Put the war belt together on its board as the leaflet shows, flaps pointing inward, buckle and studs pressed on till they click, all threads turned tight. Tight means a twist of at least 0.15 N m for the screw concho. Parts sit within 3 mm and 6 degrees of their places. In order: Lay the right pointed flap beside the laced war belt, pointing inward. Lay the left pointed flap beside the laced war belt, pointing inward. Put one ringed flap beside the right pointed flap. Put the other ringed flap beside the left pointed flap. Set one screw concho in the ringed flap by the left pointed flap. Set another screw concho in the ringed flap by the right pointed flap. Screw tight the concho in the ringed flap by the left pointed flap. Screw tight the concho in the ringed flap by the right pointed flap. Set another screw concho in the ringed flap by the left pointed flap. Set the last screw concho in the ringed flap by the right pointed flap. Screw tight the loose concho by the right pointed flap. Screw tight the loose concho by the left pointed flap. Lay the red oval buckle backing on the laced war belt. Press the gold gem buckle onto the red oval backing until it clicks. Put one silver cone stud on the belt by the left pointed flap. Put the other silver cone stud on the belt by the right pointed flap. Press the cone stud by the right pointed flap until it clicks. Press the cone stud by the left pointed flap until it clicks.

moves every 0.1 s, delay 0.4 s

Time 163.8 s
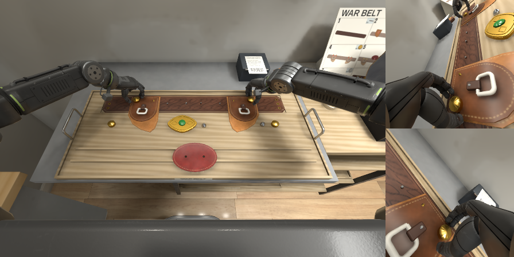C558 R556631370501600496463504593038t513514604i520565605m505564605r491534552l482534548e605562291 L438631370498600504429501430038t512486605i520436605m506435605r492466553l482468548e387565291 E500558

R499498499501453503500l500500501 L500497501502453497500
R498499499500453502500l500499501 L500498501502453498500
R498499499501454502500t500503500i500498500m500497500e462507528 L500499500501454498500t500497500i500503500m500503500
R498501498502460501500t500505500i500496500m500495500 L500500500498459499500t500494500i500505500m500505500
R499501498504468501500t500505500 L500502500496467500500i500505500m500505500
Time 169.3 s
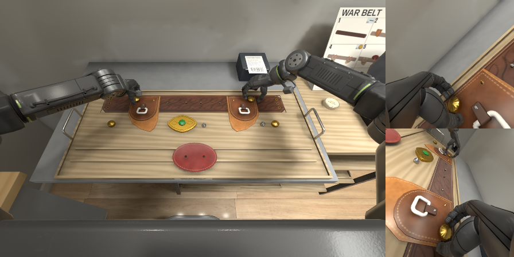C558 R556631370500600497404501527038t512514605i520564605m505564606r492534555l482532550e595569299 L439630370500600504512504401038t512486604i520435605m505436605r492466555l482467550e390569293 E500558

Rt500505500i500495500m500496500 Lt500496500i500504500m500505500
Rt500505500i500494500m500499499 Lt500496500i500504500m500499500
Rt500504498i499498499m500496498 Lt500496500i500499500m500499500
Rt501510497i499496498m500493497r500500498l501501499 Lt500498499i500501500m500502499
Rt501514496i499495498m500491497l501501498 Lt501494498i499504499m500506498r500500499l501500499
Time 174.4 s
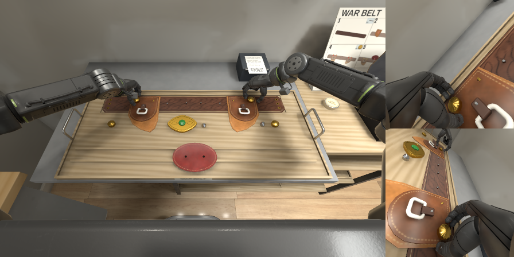C558 R557631370501600496408502540038t513514604i520564605m505565605r491534555l482533550e598568297 L439631370500600504499504400039t513486604i520435605m505436605r492466556l482467550e389569291 E500558

Rt500504500i500495500m500495500 L500501498497489501500t500496500i500506500m500505500
R500500498501496499500t500504500i500495500m500495500 Lt500496500i500506500m501505500
R500499498500500499500t500504500i500495500m500494500 L499499499499500500500t500496500i500505500m501505500
R500499498500509500500t501500500i500499500m500499500e507497496 L500500499499510500500t500495500i500501500m500499500
R501500498500519500500t501506499i499497499m500497499 L500500498500520500500t500495499i500503499m499502499
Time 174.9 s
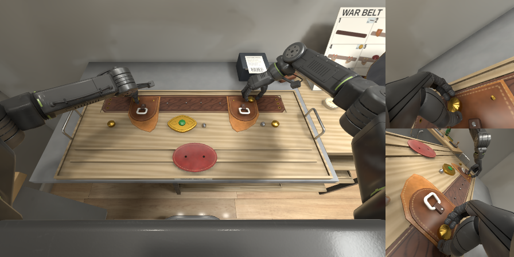C558 R556631370499600500400499494027t512519604i520558605m505559605r491534555l482533550e588570303 L439631370500600501545501411027t513481605i520441605m505442605r492466556l482467550e396572296 E500558

R501500498500527500500t501512497i499495498m500495497r500500497l500500498 L500499498500527500500t501489497i499506498m499505498r500500498l500500498
R501499498500531500500t502516496i499492498m499492497l501500498 L500499499500530500500t501485495i499508497m500508497e486491490
R500499499500532501500t502514496i499492498m499492497 L499499499500531500500t500486496r500500497
R500499499501532501500t503514496i499491498m500491497r500500498l501501498 L500499499500532500500t499486496i499509498m500508497l501500498
R500499499501532501500r500500498 L500499499500532500500i499508498r500500498
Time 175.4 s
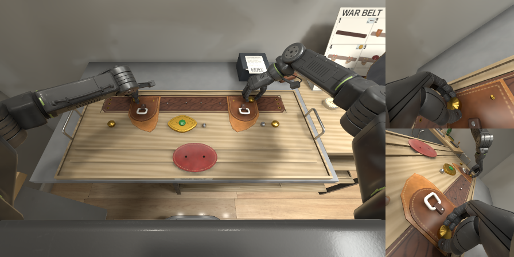C558 R556632370500600500400500504022t512522605i520556606m505556606r491534555l482533550e593569300 L439632370499600500535500406022t514478605i520445606m505443605r492466556l482467550e394571295 E500558

R500499498501532501500t502514496m500492497r500500498l500500498e516490489 L500499499500532499500r500500498l500500498
R500499498500532501500r500500498l500500498 L499499499500531499500
R500499498500531501500 L499499499500531499500r500500498l500500498
R500499498500531501500r500500498l500500498 L499499499501531500500
R500499498501531500500 L499499499501532500500r499500498l500499498
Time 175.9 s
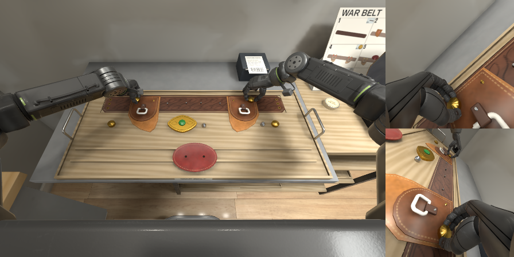C558 R556632370501600500411501547020t512523604i521556605m506555605r492534551l482534547e602567294 L439632370499600499491499400020t514477604i520446605m505445605r492466552l483467547e389567291 E500558

R500499498501531500500 L500498499501532500500
R500499498501531501500r500501499l500501499 L500499500500531499500
R500499499500531501500e498497503 L500499500500531499500r500499499l500499499
R500499499500532501500 L500499499500532499500
R500499499500532500500 L500499499501532499500
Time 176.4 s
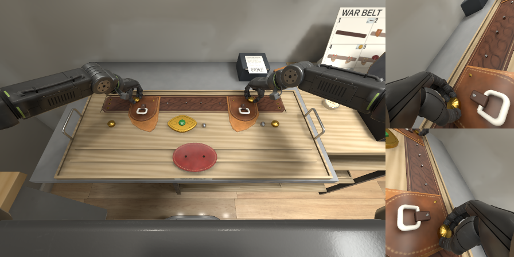C558 R556632370501600500440500580020t512523604i521556606m505555605r492534549l482534544e606561291 L439632370499600500449499414020t514477604i520446605m505445605r492467549l482467544e388565291 E500558

R500499500501532500500i498491497r500501499l500501499 L500499499500532500500
R500499500501532500500 L500499499500532500500t498485496r500499499
R500499499501532500500 L500499499500532500500e522505519
R500499499501532500500 L500499499500531499500
R500499499500531500500 L500499499500531500500
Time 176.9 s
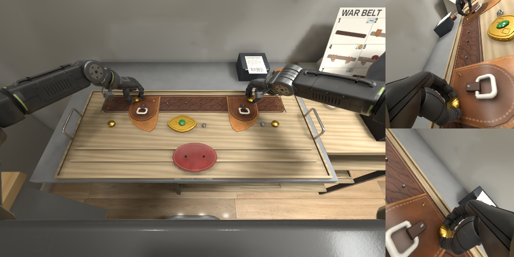C558 R556632370500600500481500598020t512523604i521556606m505555605r492535548l482535543e605562292 L439632370499600500417500444019t514477604i520446605m505445605r492466548l482465543e391569294 E500558

R500499499500531500500e484504514 L500499499500531500500
R500499499500530500500t502511497i499494498m500495498 L501499499500530500500t499489497i499506498m500506498r500499500
R500498499t501504499i500498499m500498499 L501498498500521500500t500496499i500502499m500502499
R500498499500509499500t500499500i500501500m500501500 L501498498500509500500t500501500i500499500m500499500r500501500
R500497499499495500500t500499500i500502500m500501500 L501497498502495500500t500501500i500498500r500501500
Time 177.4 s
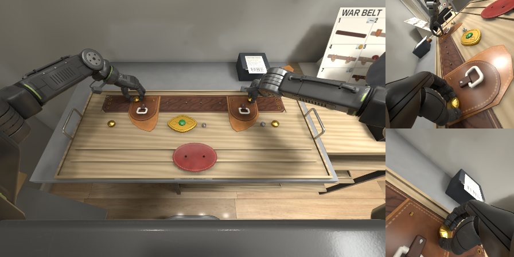C558 R556632370500600500525500597020t512523604i520555605m505554605r492536547l482536542e601565295 L439632371500600500401500486019t513477604i520446605m505444605r492465547l482465543e400571300 E500558

R500496499497484500500t500499500i500502500m500502500 L500496498505484500500t500501500i500498500m500498500
R500496499497472500500t501499500i500503500m500503500 L500496497505472500500t500501500i500497500m500497500
R500497499498463501500t501495500i500505500m500506500r500500501l500499501 L500497497503463499500t499505500i500493500m500494500r500500501l500500501
R500498499499457501500t500494500i500507500m500508500r500498503l501498502e514491488 L500498498502457498500t499507500i500492500m500493500l500501503e470493478
R501499499500457502500t500495500m500506500r500499505l500499503 L501499498501457497500r500501505
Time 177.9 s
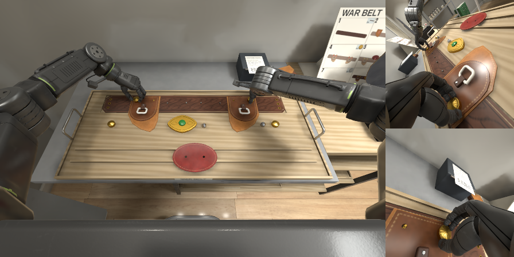C558 R556631370500600499542501591024t512520604i520557605m505556605r492536547l482536542e599565296 L439631370500600501400500503023t514480605i521445605m505443605r492465547l482465543e402571301 E500558

R501499500501469502500r500499503l501498503 L501498499501469497500i499497500r500501504l500501504
R501499500501482501500r500500502l500499504 L501499498t500501500
Rr500500502l500500503 Lr500500502l501501503
Rl500500503 L500499499500498499500
Rr500500502 Lr500500502
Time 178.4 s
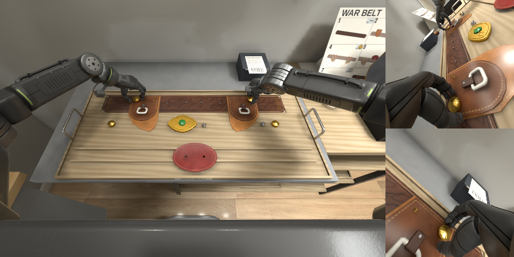C558 R556631370501600496491504599037t512515604i520564605m505564605r492534551l482534545e605562292 L439631371498600504412501453038t513486605i521436605m505436605r492466551l482466546e390568293 E500558

Rr500500502 Lr500500502l500500501
Rl500500501
R499499498500492501500 L500499499500492500500
R499500498500478501500r500500501 L500500499500478500500
R500499498500466501500 L500500499500465499500
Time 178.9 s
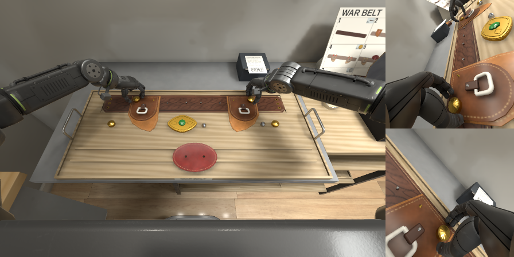C558 R556631370500600497480503598038t512514604i520565605m505565605r492534554l482533549e605561292 L439631370500600505417502444039t513486605i520436605m505435605r492466554l482467549e389568292 E500558

R501499499500458501500 L501499498501458498500
R501498500501456502500 L502498498501455497500
R500498501501454502500 L502498498501454497500e501503500
R499498500501453503500 L501498500502453497500
R499498500501453503500 L500498501502453497500
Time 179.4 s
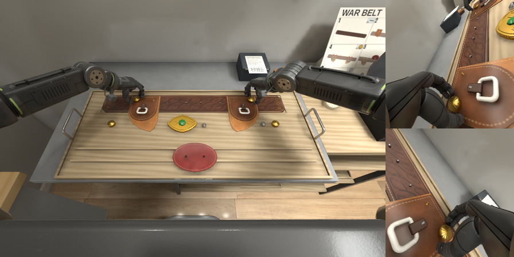C558 R556631370501600496451504587038t513514604i520565605m505565605r492534555l482533550e605561292 L439631370498600504438502421039t513486605i520436605m505435605r492466555l482467550e387565290 E500558

R498499499501453503500 L500498501502453497500
R499499498501453502500 L500499500502453498500e518512515
R499500498502457502500t500505500i500495500m500495500 L500500499500457499500t500494500i500505500m500505500
R499501498503463501500 L500501500497463500500
R499502498503474500500t500505500m500495500 L500502499495473500500t500494500m500505500
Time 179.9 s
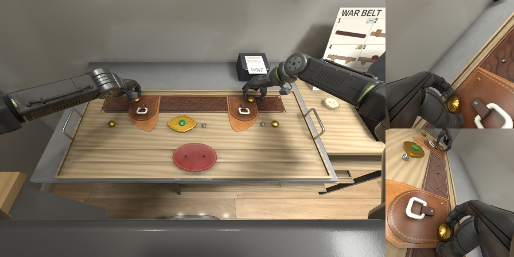C558 R557631370501600496408502540038t513514604i520565605m505565605r492534555l482533550e599567296 L439631370500600504499504400039t513486605i520436605m505435605r492466555l482467550e389568291 E500558

R499501498502485500500t500504500i500496500m500495500 Lt500495500i500504500m500505500
Rt500504500i500496500m500495500 Lt500495500i500504500m500505500
Rt500504500i500496500m500495500 Lt500495500i500504500m500505500
Rt500504500i500496500m500499500 Lt500495500i500499500m501500500
Rt500502499i499499500m500498499 Lt500496499i500502500m500502499
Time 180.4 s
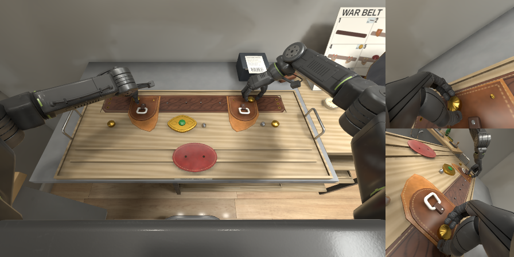C558 R556631370499600500400499493027t513519605i520559605m505559605r492534555l482533550e588570303 L439631370500600501545501411027t513480605i520441605m505441605r492466555l482467550e395571296 E500558

R501500498501502499500t501508498i499497499m500495498r500500499l501500499e501496501 L500499499500501500500t500491497i499505499m500505498r500500499l500500499
R500500498501510499500t501515496i499494498m500491497r500500497l501500498 L500499499500510500500t501485495i499510498m499509497r500500497l501500498
R500499498500519500500t502519494i499491497m499490496 L500499499500519500500t502482494i499511497m500511496
R501499498500527500500m499490496l501500498 L500499499500527500500t502482494m500509496l501500498
R501499499500530501500m499489496r500500498l500500498 L501499499500530500500t501481494i499511497m500510497r500500498l500500498
R500499499501531501500r500500498 L501499499500531500500r500500498l500500498
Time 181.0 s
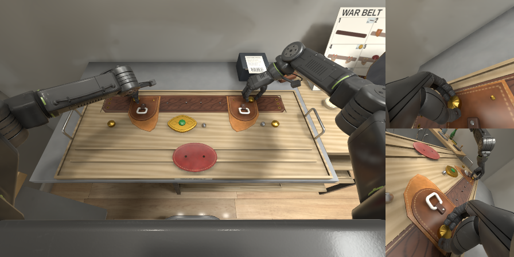C558 R556631370500600500400500493022t513522604i520557605m505556605r492534555l482533550e589569303 L439631370500600500545500411021t513476605i520442606m505443605r492466555l482467550e396571296 E500558

R500499499501531501500i498492498r500500498l500500498 L501499499500531500500r500500498l500500498
R500499499500531501500 L501499499500532500500e491490494
R501499499500531501500t502518494r500500498l500501498 L501499499500532499500m500510496r500500498l500499498
R501499499500532501500e513486491 L501499499500532499500
R501499499501532501500 L501499499500531499500
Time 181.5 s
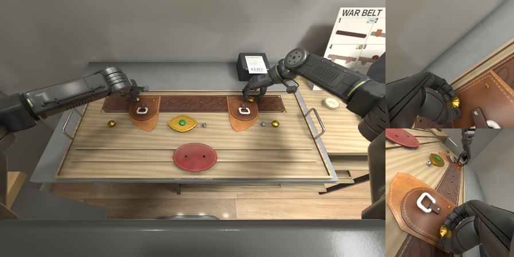C558 R556631370501600500405501530020t513523604i520556605m505556605r492534551l482533547e599568296 L439631370499600500509500400020t513475604i520443605m505444605r492467551l482467546e391569292 E500558

R501499499501532501500r499501498l500501498 L501500498500531500500r499499499l500499499
R501500499501531501500 L502499499501531500500
R501500499500531501500 L502499499501531500500
R501500499500531501500 L502499499500532499500
R501500499500532501500i499492498r500501499 L502499499500532499500m500508497r500499499l500499499
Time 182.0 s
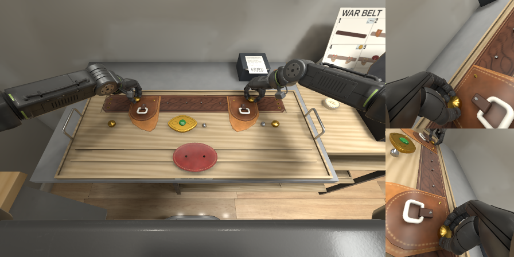C558 R557631370501600500427501568020t512523604i520556605m505556605r492534549l482534544e605562292 L439631371499600499465499406020t513476604i520443605m505444605r492467549l482466544e388566291 E500558

R501500499500532501500 L503499498500532500500
R501499500501532501500 L503499498500532500500
R501499500501532500500t507517495r500501500 L503499498500532500500t497481493r500499499
R501499500501532500500e491506508 L503499498500532500500e519507515
R500499499501532500500t509517494i498491497 L503499498500532500500
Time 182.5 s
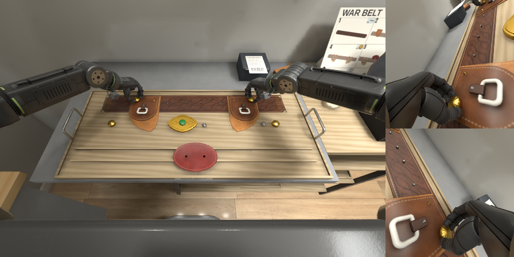C558 R556631370500600500463501593019t509524604i520555605m505556606r491535547l482535543e606560291 L439631371500600500428500430019t516476605i520443605m505446605r491465548l482465543e390567292 E500558

R500500499501532500500 L502499497500533500500
R500501498500532500500t505513497i499494499m500494498 L502499497500533500500t495480493m501505497
R499502498500532501500 L502499497500533500500
R499503498500530501500e482506515 L502499497499531500500
R499503498500522500500t506513496m500493497r500500501l500500501 L502499497499522500500t493481494m501506498
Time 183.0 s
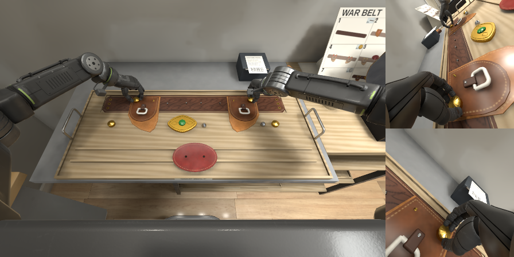C558 R557631370500600500507500600012t510528603i520552604m505552604r491536547l482535543e604563293 L439632371499600500405500467019t517477605i520443605m504447605r492464547l482465543e396570297 E500558

Rt508514496i499496499
R500503498499505500500
hold
L501499496499502501500t492480493
hold
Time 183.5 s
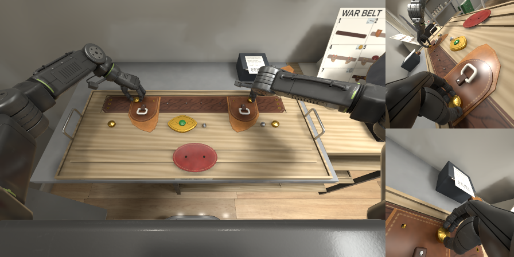C558 R557631370500600502545499589010t505528603i520550604m505552605r492536547l482535543e599565297 L439632371501600501400500506019t517477605i521443605m504447605r492464547l482465543e406571303 E500558

hold
Lt491480493
Rt509512496i499498499m500494497 Lt495490497i499506499m501503499
Rt509503499i500504500m500500499r500500501l501499502 Lt501500500i500501500m500501500
Rt508491501i500511501m500508500r500497504l500499503 Lt500501500i500499500m500499500
